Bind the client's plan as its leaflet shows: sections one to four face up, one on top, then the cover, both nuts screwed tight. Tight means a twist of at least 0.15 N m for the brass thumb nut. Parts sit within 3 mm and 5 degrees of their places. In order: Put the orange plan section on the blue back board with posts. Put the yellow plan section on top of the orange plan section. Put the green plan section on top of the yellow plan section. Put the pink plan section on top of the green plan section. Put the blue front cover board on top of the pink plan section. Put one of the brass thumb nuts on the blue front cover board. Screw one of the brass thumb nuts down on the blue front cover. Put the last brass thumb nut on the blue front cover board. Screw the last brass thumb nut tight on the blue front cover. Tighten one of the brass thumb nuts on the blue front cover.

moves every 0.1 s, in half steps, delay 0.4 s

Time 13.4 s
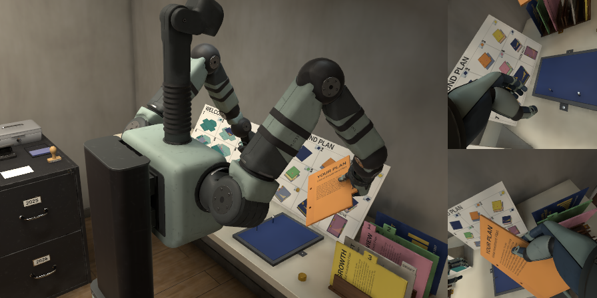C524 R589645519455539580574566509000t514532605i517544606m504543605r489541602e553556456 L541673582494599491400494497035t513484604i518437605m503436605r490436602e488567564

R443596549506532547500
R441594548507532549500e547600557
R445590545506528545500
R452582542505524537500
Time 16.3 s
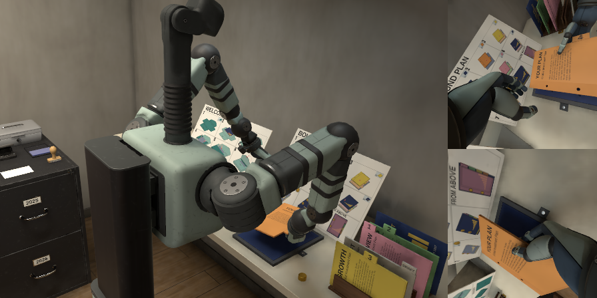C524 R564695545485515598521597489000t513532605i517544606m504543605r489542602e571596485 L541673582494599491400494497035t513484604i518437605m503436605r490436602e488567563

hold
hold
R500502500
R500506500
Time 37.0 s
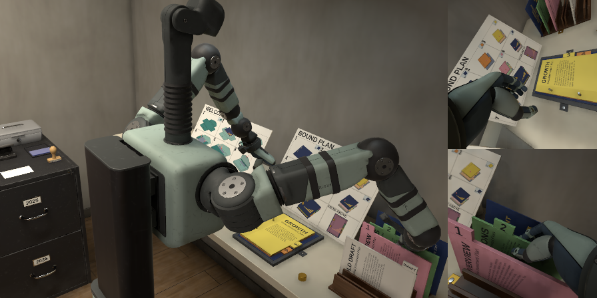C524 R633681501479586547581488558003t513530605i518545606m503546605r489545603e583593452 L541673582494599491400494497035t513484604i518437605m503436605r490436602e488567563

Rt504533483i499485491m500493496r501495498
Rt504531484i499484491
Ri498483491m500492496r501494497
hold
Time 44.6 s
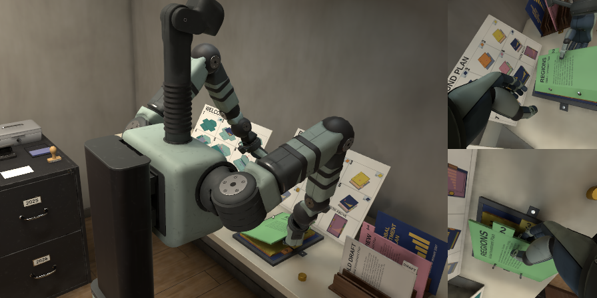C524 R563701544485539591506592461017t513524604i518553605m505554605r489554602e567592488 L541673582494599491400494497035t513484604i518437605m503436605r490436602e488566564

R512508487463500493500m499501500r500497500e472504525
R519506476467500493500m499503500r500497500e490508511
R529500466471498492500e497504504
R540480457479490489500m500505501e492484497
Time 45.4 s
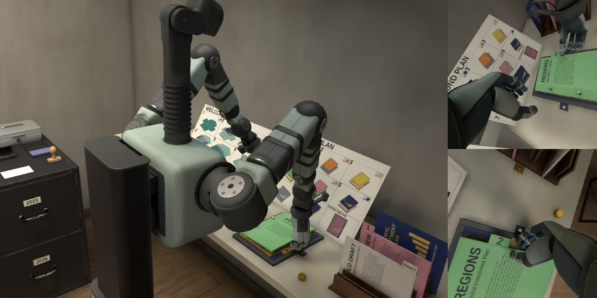C524 R571703536490579561516562423019t513524604i518554605m503555605r490556602e555587497 L541673582494599491400494497035t513484604i518437605m503436605r490436602e488567563

R552392461508452471500
R554412463506452473500
R554438463506452473500
R554456463508450473500
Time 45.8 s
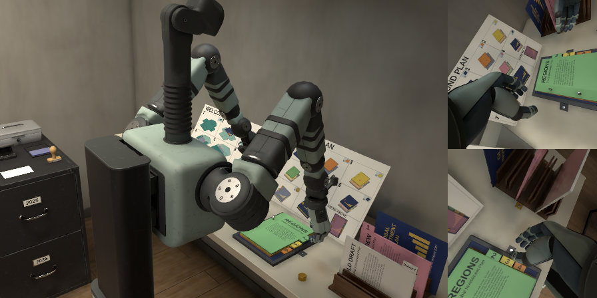C524 R581684527487581558547556432019t513524604i518554605m503555605r490556602e548570490 L541673582494599491400494497035t513484604i518437605m503436605r490436602e488566563

R552468463508450473500
R552472463508450473500e527494461
R552474463508450473500
R552474463508450471500
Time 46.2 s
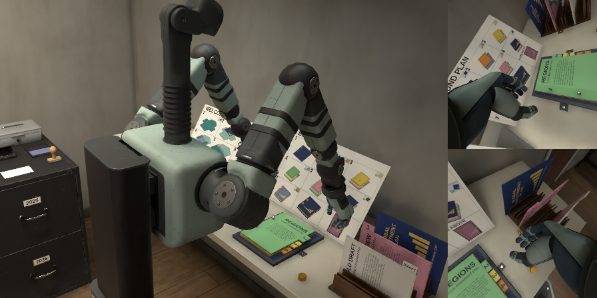C524 R592669519484581556577546457019t513524604i518554605m503555605r490556602e545561480 L541673582494599491400494497035t513484604i518437605m503436605r490436602e488567564

R552476463508452471500
R552482463508450473500
R551492465508450473500
R551500465508450473500
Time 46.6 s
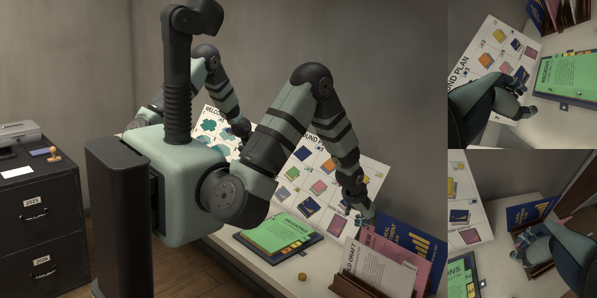C524 R603664511480582554595530490019t513524604i518554605m503555605r490556602e552560470 L541673582494599491400494497035t513484604i518437605m503436605r490436602e488567564

R551502465508450471500
R551502465508452471500
R549508464508454473500
R536534473507464479500
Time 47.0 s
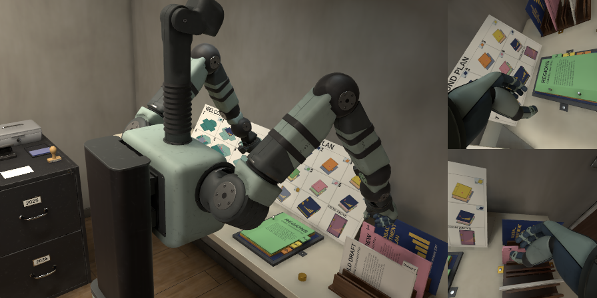C524 R614662503478583551596510525019t513524604i518554605m503555605r490556602e563564456 L541673582494599491400494497035t513484604i518437605m503436605r490436602e488567564

R521560483504478486500
R507568493503490492500
R500560500
R496548501500500500500
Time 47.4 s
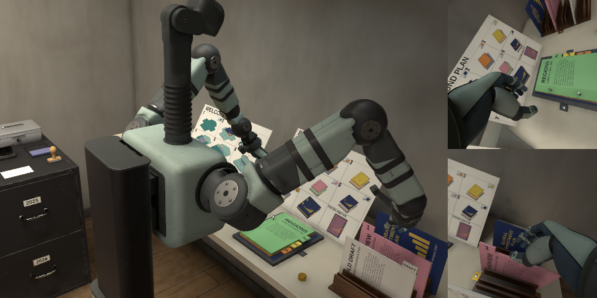C524 R624665496479585547583491554019t513524604i518554605m503555605r490556602e574575445 L541673582494599491400494497035t513484604i518437605m503436605r490436602e488567564

R496540501
R496522499
hold
R498498500
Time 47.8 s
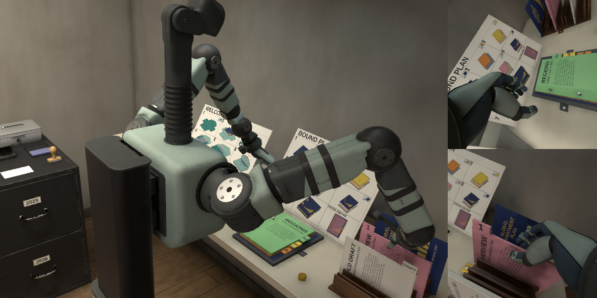C524 R625678495479586547580488558019t513524604i518554605m503555605r490556602e581586445 L541673582494599491400494497035t513484604i518437605m503436605r490436602e488567564

hold
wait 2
R496498501
R495498503
hold
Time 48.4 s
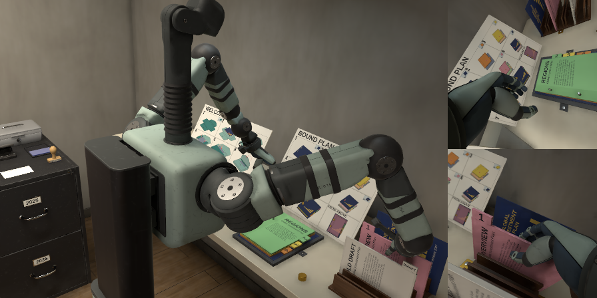C524 R625682495479586547580488558019t513524604i518554605m503555605r490556602e582589445 L541673582494599491400494497035t513484604i518437605m503436605r490436602e488567563

hold
R496498499
hold
Rt500503500i499496500m500497500r500497500
R498496500t500504500i499494500m500495500r500496500
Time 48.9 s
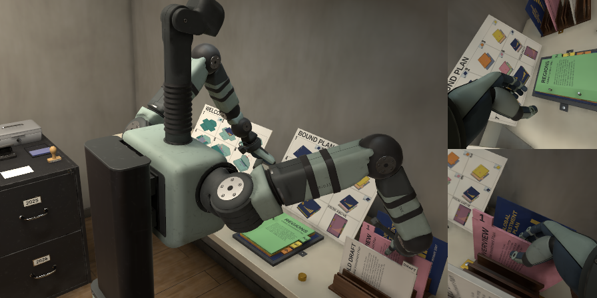C524 R625682495479586547581488558019t513524604i518554605m503555605r490556602e582589445 L541673582494599491400494497035t513484604i518437605m503436605r490436602e488567563

Rm500495500r500496500
Rt500504500i500494500m500495500r500496500
Rt500504500i500494500m500495500r500496500
Ri500494500m500495500r500496500
Rt500504500i500495499m500495500r500495500
Rt500504499i500495498m500499499r500495500
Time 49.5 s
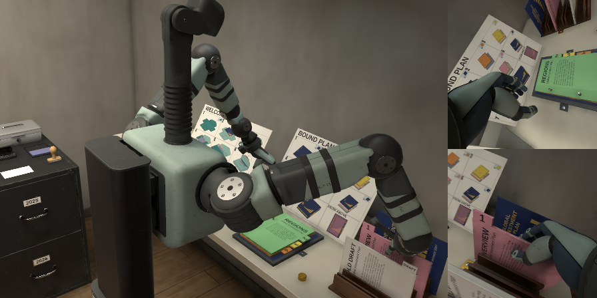C524 R625681495479586547581488558010t513527604i517549606m503550605r490552602e582589445 L541673582494599491400494497035t513484604i518437605m503436605r490436602e488567563

Rt501516494i499490496m501497498r500492500
Rt503526487i499485493m501494496
Rt504529485i499483491m501493496r501495498
Ri499481491m500492496r501493496
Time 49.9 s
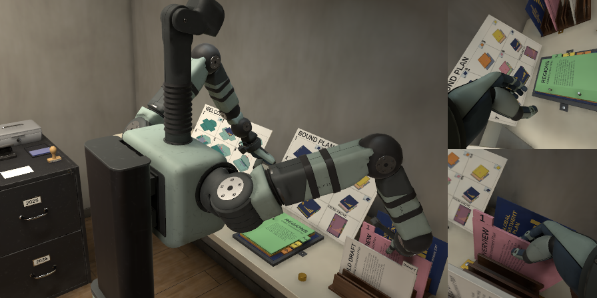C524 R625681495479586547581488558003t513529605i517544606m503545606r490546602e582589445 L541673582494599491400494497035t513484604i518437605m503436605r490436602e488567563

Rr501492496
Rr501493497
R496496499
hold
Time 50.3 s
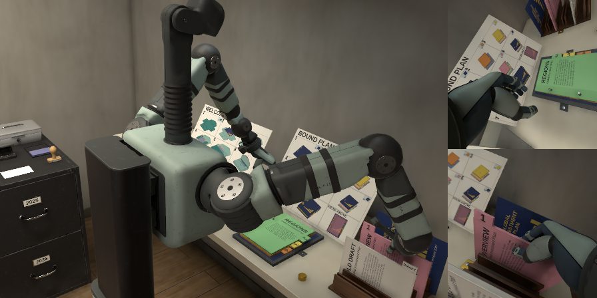C524 R625681495479586547580488558000t513532604i516543605m504544604r489544603e582589445 L541673582494599491400494497035t513484604i518437605m503436605r490436602e488567563

R496486499
R498470500
R496444499
R496414499
R494390503
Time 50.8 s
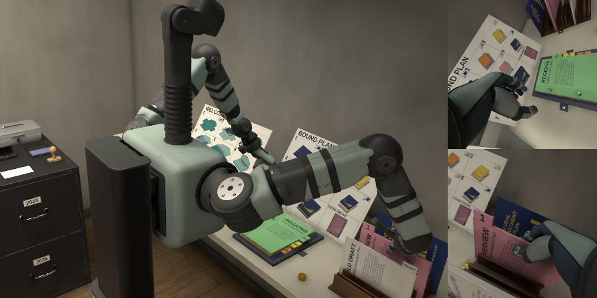C524 R625681495479586547580488558000t513532604i518543606m503544604r489544603e581588445 L541673582494599491400494497035t513484604i518437605m503436605r490436602e488567563

R491378505499502504500i498482491m501494497r501492496
R485374508501506510500
R478374515502512514500t502528485i498481490r501496498
R465384523503520525500e430434507
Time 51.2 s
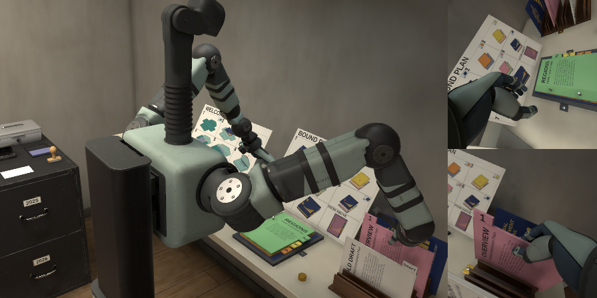C524 R625668495479586547580488558000t513532604i518543606m503544604r489543603e575576444 L541673582494599491400494497035t513484604i518437605m503436605r490436602e488567563

R449404535505526537500e434444513
R438432542506530543500e444458513
R435458546506534545500
R437480544506534545500
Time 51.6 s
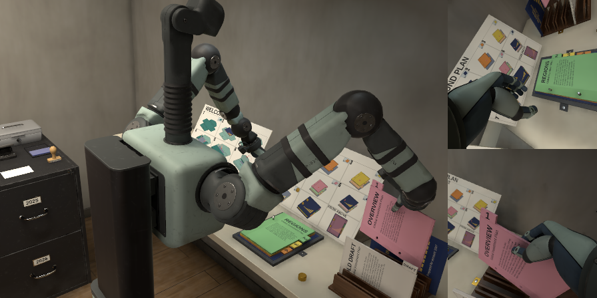C524 R622642498475583550585494553000t514532604i517544606m503543604r489541602e561561443 L541673582494599491400494497035t513484604i518437605m503436605r490436602e488567563

R437494544508534545500
R436518544508534545500
R436550542506532545500
R434580543506534545500
